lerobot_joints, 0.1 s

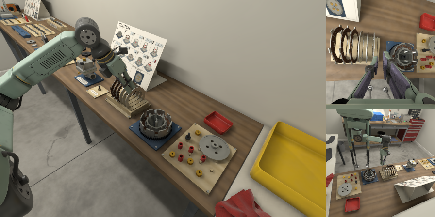R joints -92 81 60 115 89 94 -34, 648 253 165, 44 -10 -89, 18 -96 20, 12. Torso joints 617. Base. Camera 378 -246 547, 52 54 -66, 76 -64 8
{"j1.pos": -92.3, "j2.pos": 81.3, "j3.pos": 60.1, "j4.pos": 115.1, "j5.pos": 89.2, "j6.pos": 94.4, "j7.pos": -33.8, "grip.pos": 10, "t1.pos": 617.3, "forward.pos": 0.0, "left.pos": 0.0, "turn_left.pos": 0.0}

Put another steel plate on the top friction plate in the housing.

{"j1.pos": -90.6, "j2.pos": 85.4, "j3.pos": 63.3, "j4.pos": 114.5, "j5.pos": 94.0, "j6.pos": 95.9, "j7.pos": -30.0, "grip.pos": 10, "t1.pos": 617.3, "forward.pos": 0.0, "left.pos": 0.0, "turn_left.pos": 0.0}
